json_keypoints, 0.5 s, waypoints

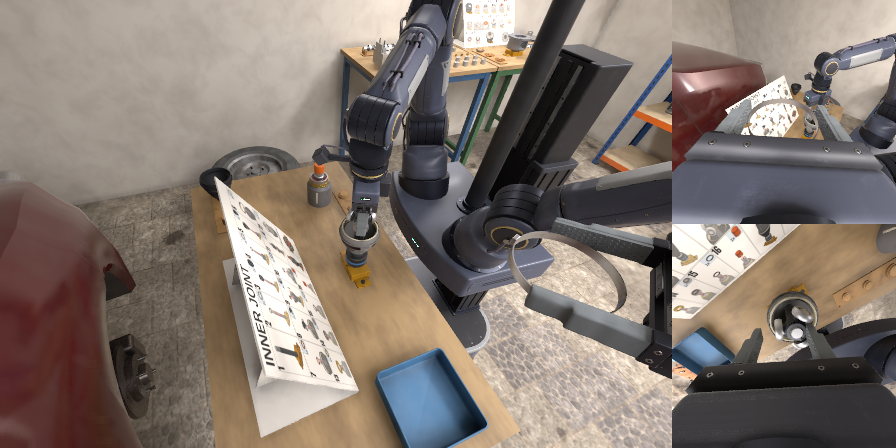R 376 110 204, -2 -4 -100, -37 -93 5, 62. L 326 432 440, 59 -79 -18, -80 -60 0, 92. Base. Camera 574 539 656, -22 -67 -71, -96 28 4
{"right": {"points": [379.0, 114.9, 324.3, 391.3, 148.4, 202.6, 361.1, 71.7, 206.4]}, "left": {"points": [255.3, 526.2, 460.8, 281.3, 398.1, 439.5, 371.0, 465.2, 439.8]}, "base": [0.0, 0.0, 0.000]}

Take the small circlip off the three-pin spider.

{"right": {"points": [374.0, 105.6, 334.3, 387.6, 140.8, 214.2, 359.8, 69.8, 214.4]}, "left": {"points": [258.1, 531.0, 458.6, 287.3, 406.0, 438.0, 368.0, 465.0, 437.5]}, "base": [0.3, 0.6, 0.002]}
